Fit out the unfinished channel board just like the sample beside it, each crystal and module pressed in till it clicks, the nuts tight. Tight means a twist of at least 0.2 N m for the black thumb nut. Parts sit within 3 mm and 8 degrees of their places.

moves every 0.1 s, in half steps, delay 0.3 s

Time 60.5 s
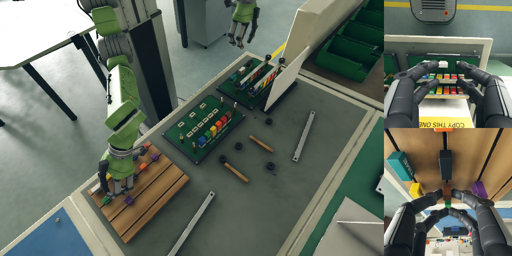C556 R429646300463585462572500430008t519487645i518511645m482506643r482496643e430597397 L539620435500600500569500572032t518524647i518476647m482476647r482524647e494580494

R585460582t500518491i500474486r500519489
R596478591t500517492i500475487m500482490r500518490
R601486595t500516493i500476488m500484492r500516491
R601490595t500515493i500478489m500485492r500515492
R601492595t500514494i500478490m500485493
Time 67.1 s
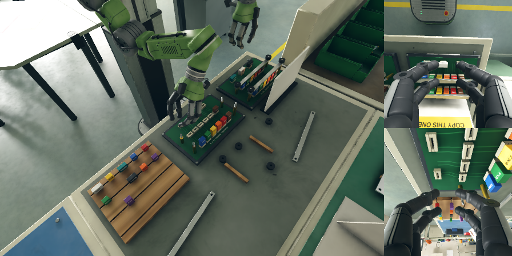C556 R476637353464585462572500430026t519478646i518521647m482520646r482480646e436600419 L539620435500600500569500572032t518524647i518476647m482476647r482524647e494580494

R415512453
R438514466
R462514480
R483510492
hold
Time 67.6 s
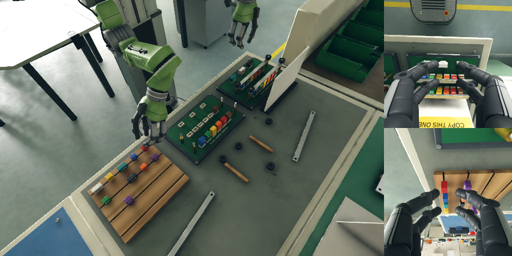C556 R449639338464585463572500430026t519478646i518521647m482520646r482479646e427602421 L539620435500600500569500572032t518524647i518476647m482476647r482524647e494580494

R499500502
hold
hold
R499514502t500504500i500494499m500495500r500504500
R499528502
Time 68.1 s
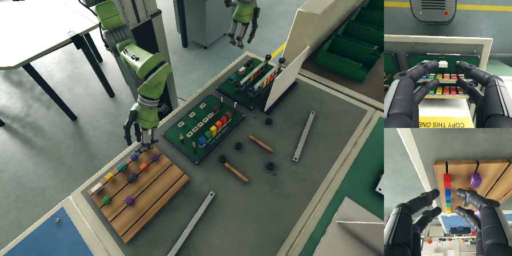C556 R444642335463585462572500430026t519478646i518521647m482520646r482479646e425603422 L540620435500600500569500572032t518524647i518476647m482476647r482524647e494580493

R499532502t500504500i500494500r500504500
R499526502500498500500t500504500i500496500m500495500r500504500
R499516502t500504500r500504500
Ri500495499m500496499r500504499
Rt500513495i500480491m500480491r500519492
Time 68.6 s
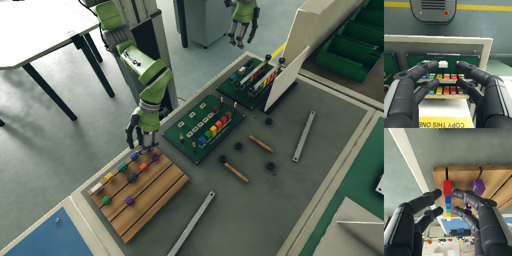C556 R444647335463585462572500430017t519483646i518515646m482516646r482483646e425603422 L540620435500600500569500572032t518524647i518476647m482476647r482524647e494580494

R500496503t499522489i500468482m500469482r500530483
R500484503t499522488i500469482r500527484
R505470504t500519491i500473486m500481490r500520490
R529458518t500516492i500476488m500484492r500516492
R558454536t500515493i500477489m500486493r500515493
